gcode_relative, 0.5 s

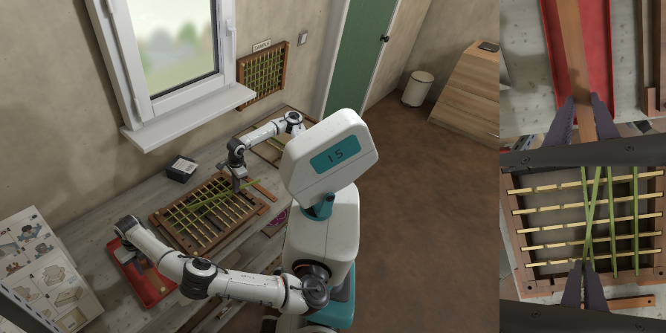R 419 -268 97, 1 1 -100, 71 -71 0, 5. L 620 208 111, 0 0 -100, -50 -87 0, 29. Base. Camera 136 623 1147, 17 -70 -69, -96 -26 2

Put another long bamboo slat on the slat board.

T1 G91 G1 X-30.2 Y-115.8 Z-0.3 A0.3 B0.0 C-18.4 S0.3
T2 G91 G1 X0.0 Y0.0 Z0.0 A0.0 B0.0 C0.0 S0.4
